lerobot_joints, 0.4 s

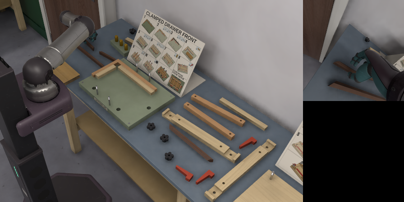R joints -25 92 61 53 -114 65 97, 576 466 36, 0 0 -100, 100 -8 0, 27, tips 15 26 124, 23 68 125, 6 68 125, -10 40 66, -22 39 60. Torso joints 830. Base. Camera -385 -1201 1440, 46 53 -71, 75 -66 0
{"j1.pos": -25.2, "j2.pos": 91.7, "j3.pos": 61.2, "j4.pos": 52.9, "j5.pos": -113.7, "j6.pos": 65.1, "j7.pos": 97.1, "grip.pos": 28, "thumb_x.pos": 14.8, "thumb_y.pos": 25.9, "thumb_z.pos": 124.4, "index_x.pos": 23.4, "index_y.pos": 67.9, "index_z.pos": 124.9, "middle_x.pos": 6.1, "middle_y.pos": 68.0, "middle_z.pos": 125.0, "ring_x.pos": -10.0, "ring_y.pos": 40.2, "ring_z.pos": 66.3, "little_x.pos": -21.6, "little_y.pos": 38.9, "little_z.pos": 59.9, "t1.pos": 830.1, "forward.pos": 0.0, "left.pos": 0.0, "turn_left.pos": 0.0}

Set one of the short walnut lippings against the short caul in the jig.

{"j1.pos": -26.0, "j2.pos": 94.3, "j3.pos": 61.4, "j4.pos": 50.7, "j5.pos": -115.5, "j6.pos": 64.2, "j7.pos": 97.6, "grip.pos": 28, "thumb_x.pos": 15.4, "thumb_y.pos": 25.7, "thumb_z.pos": 124.0, "index_x.pos": 23.6, "index_y.pos": 67.1, "index_z.pos": 125.2, "middle_x.pos": 6.3, "middle_y.pos": 67.4, "middle_z.pos": 125.3, "ring_x.pos": -10.0, "ring_y.pos": 40.2, "ring_z.pos": 66.4, "little_x.pos": -21.2, "little_y.pos": 38.9, "little_z.pos": 60.2, "t1.pos": 830.2, "forward.pos": 0.0, "left.pos": -0.2, "turn_left.pos": 0.0}
